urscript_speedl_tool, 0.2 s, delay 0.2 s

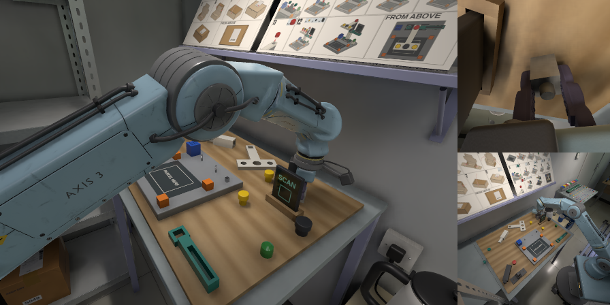R 205 354 486, 0 100 0, 39 0 92, 25. Camera 392, 2 44 90, 100 -5 0

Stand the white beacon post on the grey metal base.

speedl(in_tool([0.003, 0.004, -0.087, 0.00, 0.00, 0.00]), a=5)
rq_move(255)
